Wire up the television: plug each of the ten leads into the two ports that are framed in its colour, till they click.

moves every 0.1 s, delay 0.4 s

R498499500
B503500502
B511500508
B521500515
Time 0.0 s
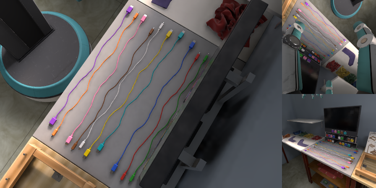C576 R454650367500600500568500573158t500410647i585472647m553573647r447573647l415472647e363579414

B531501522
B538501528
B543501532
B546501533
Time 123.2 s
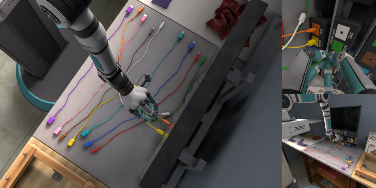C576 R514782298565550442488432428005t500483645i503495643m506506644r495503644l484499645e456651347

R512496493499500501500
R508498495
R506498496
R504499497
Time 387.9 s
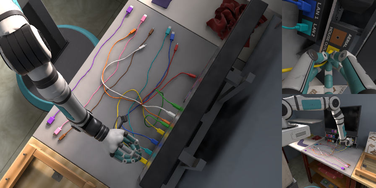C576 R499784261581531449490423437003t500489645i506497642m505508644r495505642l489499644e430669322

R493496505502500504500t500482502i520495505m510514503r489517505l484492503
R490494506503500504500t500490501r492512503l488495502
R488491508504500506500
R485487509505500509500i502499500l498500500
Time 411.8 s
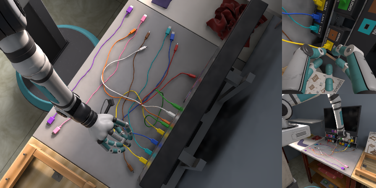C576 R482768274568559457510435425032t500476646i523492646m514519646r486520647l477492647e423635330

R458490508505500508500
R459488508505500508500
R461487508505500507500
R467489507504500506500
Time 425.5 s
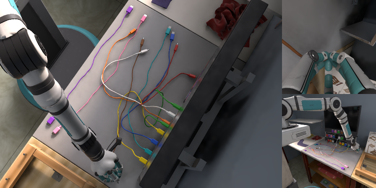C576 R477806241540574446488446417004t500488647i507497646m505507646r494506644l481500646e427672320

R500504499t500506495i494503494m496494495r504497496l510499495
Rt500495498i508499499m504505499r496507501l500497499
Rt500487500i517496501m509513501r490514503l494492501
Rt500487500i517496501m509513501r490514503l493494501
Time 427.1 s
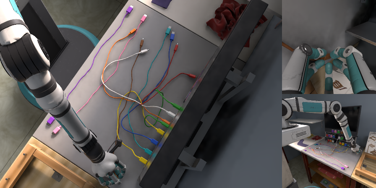C576 R477811240540574446488446417015t500479643i513496641m508511640r492510641l484497642e427677320

R499497501t500499501i503499502r498503502l499500501
R499496501t500499501i504498501m503503501r497504501l497500500
R498492501500501500500m502503501l497500500
R497487503500502501500t500498501i505498501m503505502r497505501l495499501
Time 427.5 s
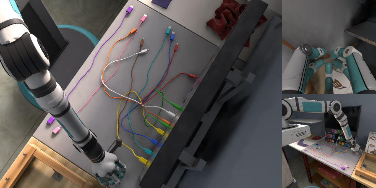C576 R477810240540574446488446417025t500477645i519494644m511516644r489515644l480493645e427676320

R495483507501505501500t500498501
R492481510502507502500i503499501
R489482511503509502500
R489484512503509502500
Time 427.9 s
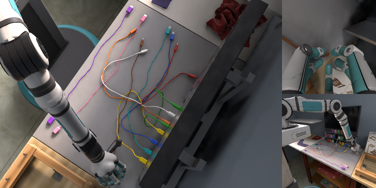C576 R476807240539574445487446417032t500475646i523492645m514519646r486519646l477493645e427672320

R491488511503508502500
R493490509502506501500
R495494505501504500500
hold
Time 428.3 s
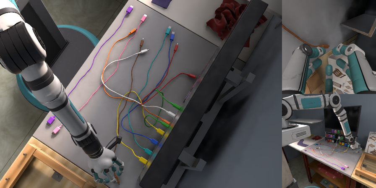C576 R472800245530577444479448417037t500474647i525492646m515522647r485521646l475492646e429662322

hold
hold
R504508495
R508516490500499500500
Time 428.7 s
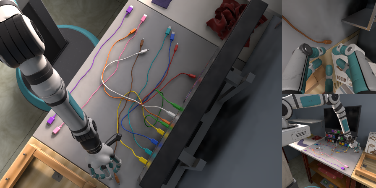C576 R470797247526579444474450418037t500474647i525492646m515522647r485521646l475492646e429658323

R510520489
R510517488
R508513489
R507510491
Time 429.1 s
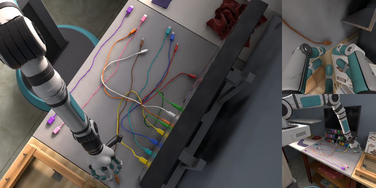C576 R472801244526579444474450417037t500474647i525492646m515522647r485521646l475492646e430663323

R506508492
R505505493t500502500i499500501m499498500r500499501l501500501
R502504495t500506500i496501501m497496500r502497501l504501501
R500503498m497496500r503496500
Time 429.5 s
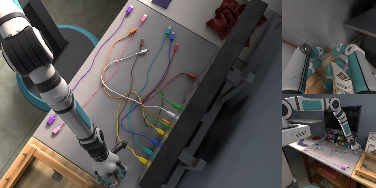C576 R476808239526579444475450417037t500474647i525492646m515522647r485521646l475492646e431673322

R499503501t500506500i494502500m497496500r504495500l506502500
R499501501t500506500i494502500m497496500r504495500
Rt500506500i494502500m497496500r503495500l501499500
Rt500506499i494502499m497495499r504495499l500498499
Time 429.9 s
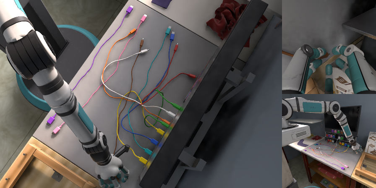C576 R478810237526579444475450417030t500478647i523492647m513519647r486519647l477493647e431677322

Rt500507499i494502499m497495499r504495499
Rt500507499i494502500m497496500r503495500
Ri495502500m497497500r503496500
Rt500503498i498501499m498498500r501499499
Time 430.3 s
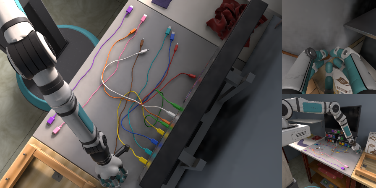C576 R478811237526579444475450417018t500483648i516494647m510514647r490514647l478496647e431678322

Rt500507496i494502496m497496497r504494496l508500497
Rt500511494i489504493m494492494r507489492l514501494
Rt500513493i486505491m493489491r510486490l517502492
Ri488504492
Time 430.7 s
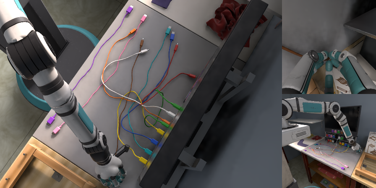C576 R477811237526579444475450417011t500487648i511496647m507510647r492512648l477496647e431678322

hold
hold
hold
R498490503500498500500
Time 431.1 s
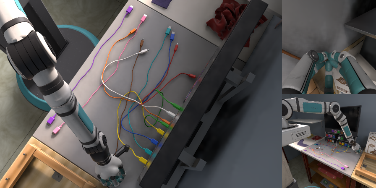C576 R477811237526579444475450417006t500488647i507497645m504508644r493509646l480499645e431678322

R495480507499497499500t500518489i483506487m491486489r513483485l521500488
R492469510497496498500t500522485i478508481m488482483r517479480l526501483
R490464515495494498500m488481483l526500483
R489458520495491498500r517479480l525499484
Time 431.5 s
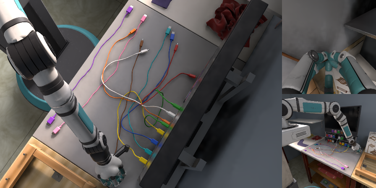C576 R477810238527579445476450417005t500488647i507497645m504507644r493509646l481500645e431676322

R488455525496489498500l525498485
R487455529495487497500
R487457534494486496500
R493462539494485495500
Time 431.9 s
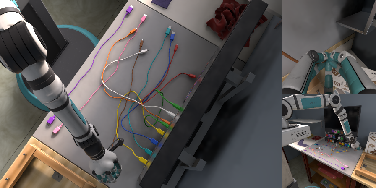C576 R474795244534574443482446418004t500488647i506497643m503506642r493508645l482501644e428659322

R502466542494484494500l524497485
R512474544494484494500
R521482545494484494500
R528490543494484494500l525496486
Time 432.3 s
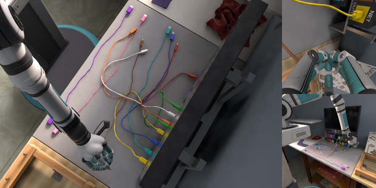C576 R469776258550567445495440421004t500488647i506496643m503506642r493508645l483501644e421639326

R531497537495485493500
R531507523497488494500
R528516508497490495500
R523519496498493496500
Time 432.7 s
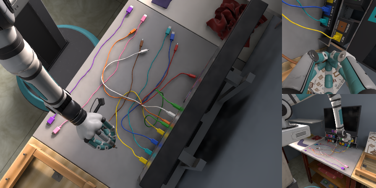C576 R478768277567558454507433426004t500488647i506496643m503506642r493508645l483501644e423633330

R518519489499496498500t500523484l525495485
R517518486499497499500
R516517486
R514514488l525494485
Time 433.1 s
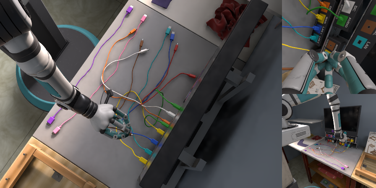C576 R491773282577551462513429431004t500488647i506496643m503506642r493508645l483501644e428643328

R511511490
R506506495
hold
Rt501523484m489483485l525493486
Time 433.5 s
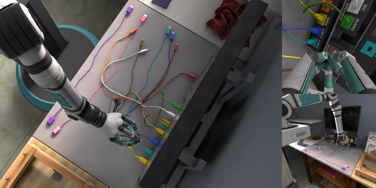C576 R498781277579550464514428432003t500488647i506496643m503506642r493508645l483501644e431653326

hold
R500498500
R501498500498501502500
R502498500496503504500
R503498500495505505500
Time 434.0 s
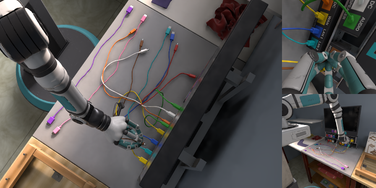C576 R500783275579550464514428432003t500488647i506496643m503506642r493507645l483501644e432655326

R504498500495506506500
R504498500494506507500t501523484i479509483l525492486
R504497499494506508500
R505497499494506508500
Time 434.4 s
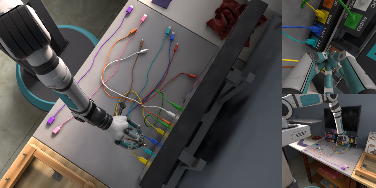C576 R501782274575552458515426435003t500488647i506496643m503506642r493507645l483501644e435654328

R505498500494506508500
R504498499494506508500
R504498499494505508500
R504498499495504507500t501524484l524492487
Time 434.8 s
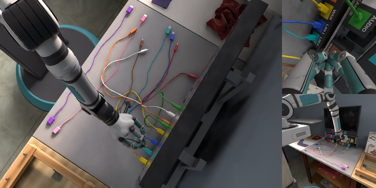C576 R503782274565555448518422440003t500488647i506496643m503506642r493507645l483500644e440651333

R503498499497504505500
hold
R499499501499501501500
Rt501524484l524491487
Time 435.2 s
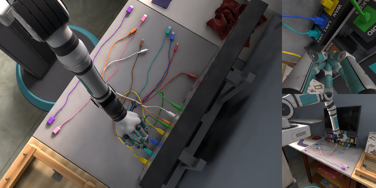C576 R505782273554557438523420445003t500488647i506496643m503506642r493507645l483500645e445650338

Rt501524483
R499499500
hold
hold
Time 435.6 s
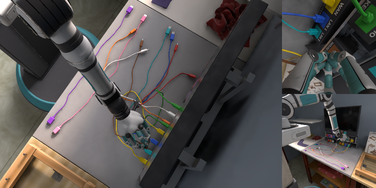C576 R505781273551558436524419446003t500488647i506496643m503506642r493507645l482500645e446650339

R499499500502500499500
R499498499504500498500
R499498499505500497500
R498499499505500496500
R498499499505500496500
R499499499505500497500
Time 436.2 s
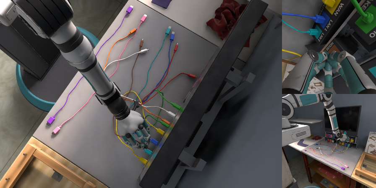C576 R505782273552558437523420444003t500487647i505496643m503506642r493507645l482500645e445650339

R499499499505499497500
R499499499505500497500t501524483l523490488
R499498499505500497500t501524483
R499498499505500497500t501525483
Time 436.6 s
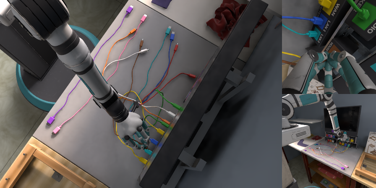C576 R505781272555560442519423439003t500487647i505496643m503506642r493507645l482500645e443649337

R499499499505500497500t501525483
R500499499505500497500t501525483
R500499499505500498500t501525483
R499499499504500498500t501525483
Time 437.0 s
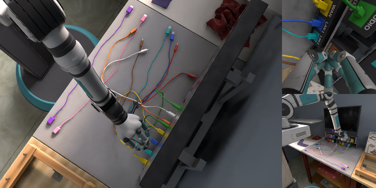C576 R505781272557562447516428433003t500487647i505496643m503506642r493507645l482500645e441649335

R499499499504499497500t501525483
R500499499504499497500t501525483
R501499498504500498500t501525483
R501499498504500498500t501525483
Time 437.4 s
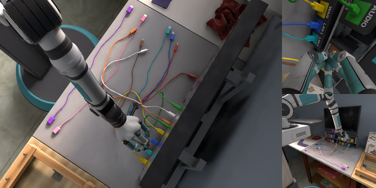C576 R505781271559564451514432428003t500487647i505496643m503506642r493507645l482500645e440648334

R502499498503500498500t501525483l523490488
R503499498502500498500t501525483
R504499497t501525483
R504499497t501525482
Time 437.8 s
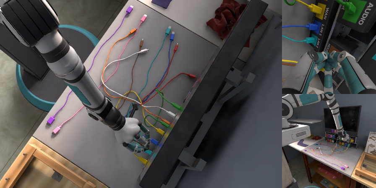C576 R506781271562564455511436424003t500487647i505496643m503506642r493507645l482500645e439649333

R503499498t502525482
R503499498t502525483
Rt502525483l523490488
Rt502525483
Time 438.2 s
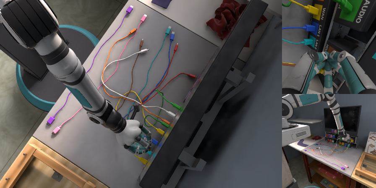C576 R508781269563564457510438422003t500487647i505496643m503506642r493507645l482499645e439650332

Rt502525482
Rt502525482
Rt502525482
R501497499t502525482
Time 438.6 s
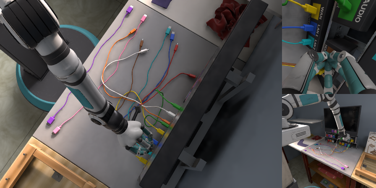C576 R509781269563564457510438422003t500487647i505496643m503506642r492507645l482499645e439651332

R502496499t502525482
Rt502525483
R502499500t502525483
R502500499t502525483l522490489
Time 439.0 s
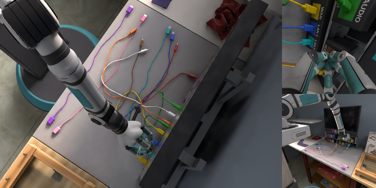C576 R509781269563564457510438422003t500487647i505496643m502506642r492506645l482499645e439650332

R501500498t502525483r515484485l524489488
R501499497t502525482l524489487
R501498497t502525483r518481481l523491488
R502497498t502525483
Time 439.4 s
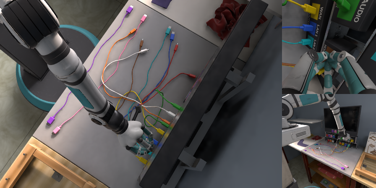C576 R509781269563565457510438422003t500487647i505496643m502506642r492506645l482499645e439651333

R502497499t502525483
R503498499t502525483
R502499498t502525483
R502499498t502525483r515484485l524490487
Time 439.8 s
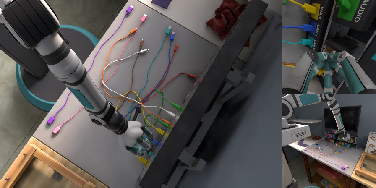C576 R509781269563565457511438422003t500487647i505496643m502506642r492506645l481498646e439651332

Rt502525483r518481481l523492488
Rt502525483
Rt502525483
Rt502525483
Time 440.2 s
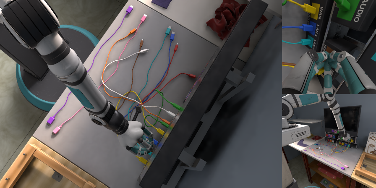C576 R509781269563565457511438422003t500487647i505496643m502506642r492506645l481498646e439651333

R502497498t502525483
R502496498t502525483
R503497499t502525483
R503499499t502525483
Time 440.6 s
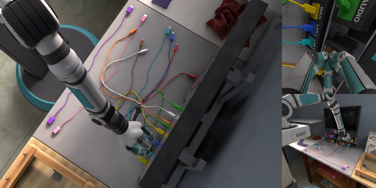C576 R509781269563565457511438422003t500487647i505496643m502506642r492506645l481498646e439651333

R502500498t503525483r515484485l524491487
R502500497t503525483
R502499496t502525483r518481480l523492488
R501497496t502525483l523493488
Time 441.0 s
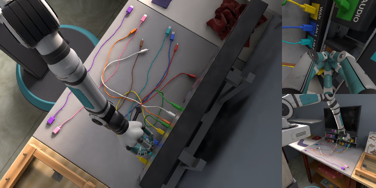C576 R509781269563565457511438422003t500487647i505496643m502506642r491506645l481498646e439650333

R502496498t502525483
R503497499t502525483
Rt502525483
R502499498t503525483r515485485l524491487
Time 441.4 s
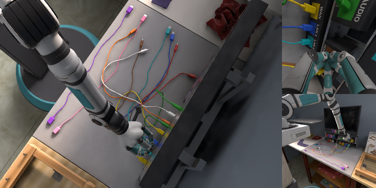C576 R509781269563565458511438422003t500487647i505496643m502506642r492506645l481498646e439651332

Rt502525483r518482481l523493488
Rt502525483
Rt502525483
Rt502525483
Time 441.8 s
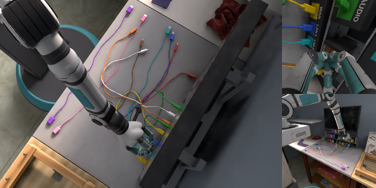C576 R509781269563565458511439422003t500487647i505496643m502506642r491506645l481498646e439650333

R503499497t502519488i484507488m492487490r514486487l517499492
R504498496500500500500t501507497i494502497m497495497r505495496l506498498
R506497495t500499500i501500500m500501500r499500500l500499500
R506496494r500501500l500499500
R503498496t500500499i500500499m500500499r500502500l501500499
Rt500500499i500500499m501501500r500502500l501500499
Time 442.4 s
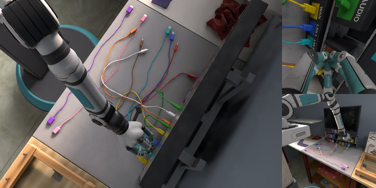C576 R509781269563565458511439422004t500487647i505496643m502506642r491506645l481499646e439651333

R501497497t500499499i501500499m503504501r499503500l499499499
Rt500494498i508499500m508510503r498507500l495496499
Rt500491498i512498501m514518506r497510501l492494500
R499499499499500498500t500491498i512499502m517521508r497510501l494495500
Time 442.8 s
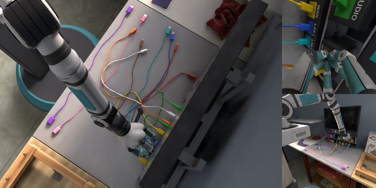C576 R511780267563565458511439422007t500484648i508494644m502505641r489507645l478498647e439651333

R499498500497500496500t500496500m519524509r498507501l498497501
R498498501495499494500t500500501i505500502m519524509l501499501
R497499501495499492500m518523508l502500500
R496500502494499491500m517521507l503500500
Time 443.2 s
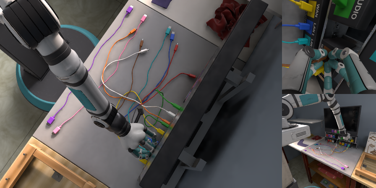C576 R510781267563565458511439422018t500476646i516493644m504507639r487514646l473493646e439651332

R496500503494499491500t500501500m515519507r500501500l503500500
R495501503494499491500l503501500
R495501503494499491500m509512505l503501500
R494502504494499491500m506508504
